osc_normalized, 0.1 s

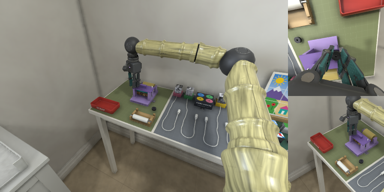R 796 -282 115, 0 0 -100, 97 23 0, 23. Base. Head -25 34. Camera 131 -38 496, 75 -35 -56, -42 -91 0

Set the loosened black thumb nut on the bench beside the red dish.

[0.000, 0.000, 0.000, 0.001, -0.002, 0.309, 1.00, 0.000, 0.000, 0.000, 0.000, 0.000]
